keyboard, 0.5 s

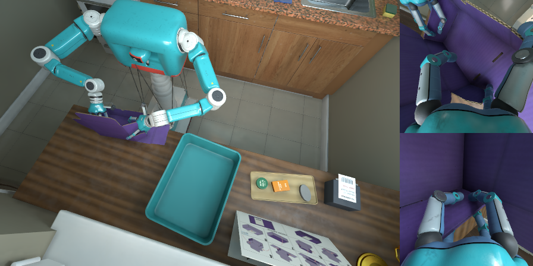R -542 941 471, -7 68 -73, -75 -52 -42, 15, tips 0 -16 121, 14 0 121, 0 12 121, -11 0 121. L -338 920 461, -75 65 15, 30 14 94, 126, tips 0 91 107, 31 0 123, 0 -81 119, -76 0 123. Base. Camera 991, 1 91 41, 100 -1 0

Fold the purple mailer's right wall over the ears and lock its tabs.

R> f4 thumb 0 -3 1 index 4 1 2 middle 0 4 2 ring -5 0 3 L> thumb 0 1 0
